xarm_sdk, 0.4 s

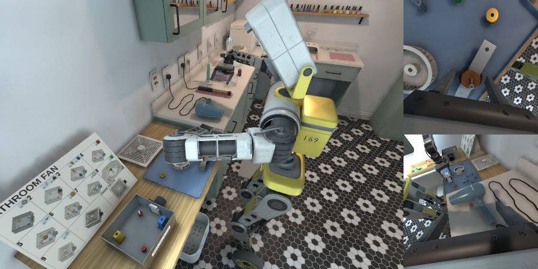R 442 -464 240, 14 81 -57, 98 -17 0, 110. L 347 41 33, 6 -16 -99, -92 -39 1, 68. Base. Camera 101 685 773, 29 -71 -64, -93 -38 0
right.set_servo_cartesian([441.9, -464.3, 240.4, -180.0, -55.0, 79.9])
right.set_gripper_position(850)
left.set_servo_cartesian([346.6, 40.7, 32.5, 179.7, -9.9, -67.2])
left.set_gripper_position(522)
base.move(0.0, 0.0, 0.0)

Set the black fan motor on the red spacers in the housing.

right.set_servo_cartesian([441.8, -464.2, 240.5, -180.0, -55.0, 79.9])
left.set_servo_cartesian([346.1, 40.9, 24.9, 179.7, -10.0, -67.1])
